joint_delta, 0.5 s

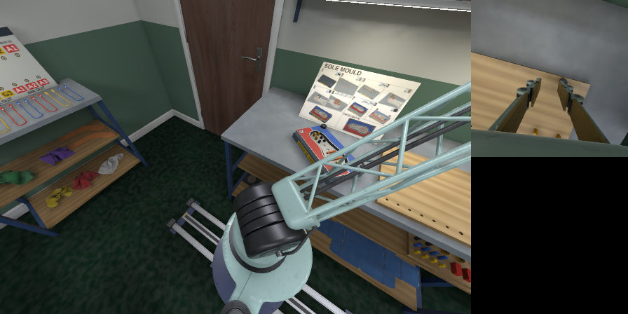R joints 132 50 65 1 66 -49, -608 -726 93, 2 0 -100, -99 -13 -2, 48. Torso joints 21. Base. Camera 23 147 595, 36 -52 -77, -83 -56 0

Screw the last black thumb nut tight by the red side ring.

R514535438495519417500 B500500500
